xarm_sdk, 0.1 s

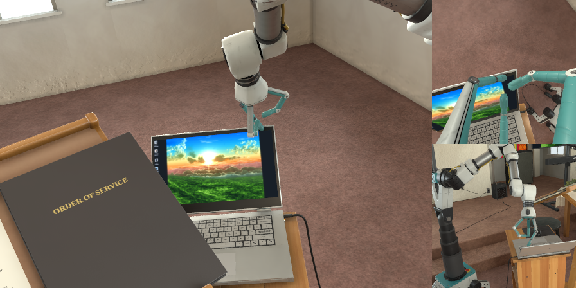R 112 -736 908, -36 -26 -90, -18 96 -21, 9, tips 0 1 199, 14 8 146, -14 8 146. Base. Camera 770 84 1472, -46 -74 -50, -81 58 -12
arm.set_servo_cartesian([111.7, -736.1, 908.2, -166.9, -23.2, -174.5])
arm.set_gripper_position(45)
arm.move_thumb(0.0, 1.1, 199.0)
arm.move_index(13.6, 8.2, 146.1)
arm.move_middle(-13.9, 8.1, 145.7)
base.move(0.0, 0.0, 0.0)

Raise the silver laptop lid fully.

arm.set_servo_cartesian([121.1, -731.8, 910.6, -166.7, -21.7, -175.6])
arm.set_gripper_position(46)
arm.move_thumb(0.0, -1.5, 200.0)
arm.move_index(14.2, 7.5, 145.9)
arm.move_middle(-14.2, 8.4, 146.4)
base.move(0.0, -0.1, 0.0)
